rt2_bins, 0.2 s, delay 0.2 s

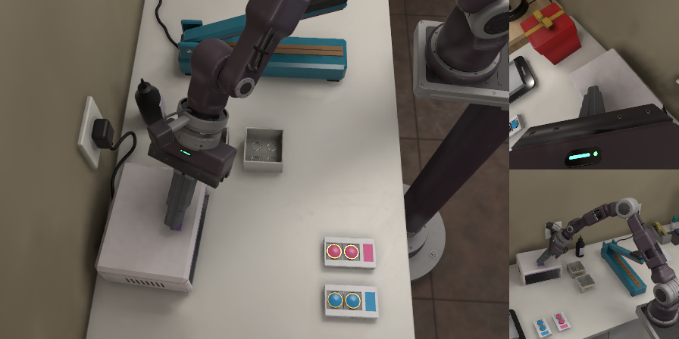R 552 364 104, 21 56 -80, 94 -35 0, 0. Camera 401 611 857, 5 -41 -91, -99 -13 1

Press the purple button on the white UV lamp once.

0 128 128 127 128 128 128 254
